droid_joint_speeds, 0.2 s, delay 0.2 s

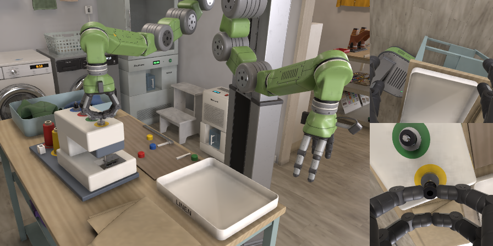R joints -39 57 6 39 134 128 -8, 557 192 1032, 0 0 -100, -100 -4 0, 10, tips 18 -14 130, 18 12 130, -18 7 127, -18 -6 128. L joints 95 -21 74 61 118 150 -123, 47 587 998, 0 0 -100, 84 55 0, 126, tips 18 74 147, 18 -74 147, -18 -74 147, -18 74 147. Torso joints 805. Base. Camera 619 1169 1422, -31 -87 -39, -94 33 1

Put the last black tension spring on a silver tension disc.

[0.00, 0.00, -0.04, -0.01, 0.05, -0.08, 0.06, 1.00, 0.000, 0.000, 0.000, 0.000, 0.000, 0.000, 0.000, 0.000, 0.000, 0.000, 0.000, 0.000, 0.00, 0.00, 0.00, 0.00, 0.00, 0.00, 0.00, 0.00, 0.000, 0.000, 0.000, 0.000, 0.000, 0.000, 0.000, 0.000, 0.000, 0.000, 0.000, 0.000, 0.000, 0.000, 0.000, 0.00]
